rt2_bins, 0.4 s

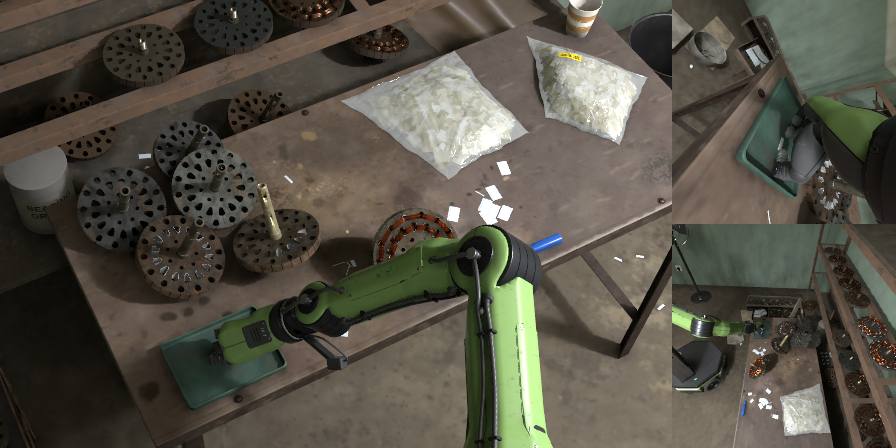R 506 -475 6, 36 -37 -86, 74 67 2, 11, tips 17 28 106, 17 65 107, 6 44 74, -10 40 66. Camera 177 245 1447, 14 -56 -82, -96 -28 3

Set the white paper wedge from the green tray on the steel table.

0 128 128 128 128 128 128 244 127 130 128 129 125 127 128 128 128 128 128 128
